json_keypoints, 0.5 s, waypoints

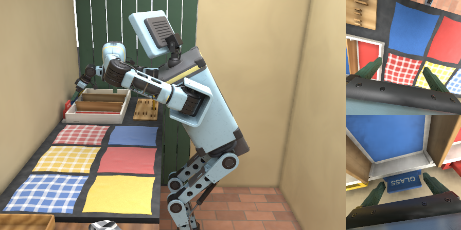R 767 -412 885, 54 1 -84, -1 100 1, 101. L 431 -30 1066, 0 0 -100, 0 100 0, 110. Base. Camera 165 1652 1569, -2 -93 -36, -100 1 3
{"right": {"points": [702.7, -413.1, 985.9, 767.2, -472.3, 884.0, 766.5, -351.2, 885.1]}, "left": {"points": [431.2, -30.1, 1186.0, 431.1, 34.9, 1066.0, 431.3, -95.1, 1066.0]}, "base": [0.0, 0.0, 0.000]}

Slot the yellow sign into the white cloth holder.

{"right": {"points": [690.2, -413.1, 1012.3, 754.8, -472.4, 910.3, 754.1, -351.3, 911.5]}, "left": {"points": [431.2, -30.1, 1186.0, 431.0, 34.9, 1066.0, 431.2, -95.1, 1066.0]}, "base": [-0.2, 0.0, 0.000]}
